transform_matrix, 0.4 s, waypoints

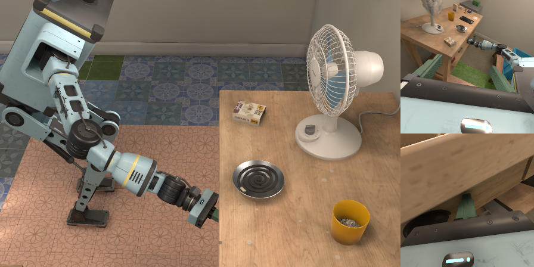R 667 -724 779, 88 -42 -22, -43 -90 -1, 0. L 479 84 1204, 21 -90 -37, -97 -25 6, 110. Camera 611 -1694 2017, -3 74 -67, 100 3 -1
right matrix: 0.197 -0.428 0.882 0.667 -0.104 -0.904 -0.415 -0.724 0.975 -0.010 -0.223 0.779; gripper: 0.000
left matrix: 0.150 -0.965 0.213 0.479 -0.343 -0.253 -0.905 0.084 0.927 0.063 -0.369 1.204; gripper: 0.110

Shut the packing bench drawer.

right matrix: 0.206 -0.419 0.884 0.668 -0.105 -0.908 -0.406 -0.719 0.973 -0.009 -0.231 0.773; gripper: 0.010
left matrix: 0.151 -0.965 0.213 0.480 -0.343 -0.253 -0.905 0.083 0.927 0.064 -0.369 1.203
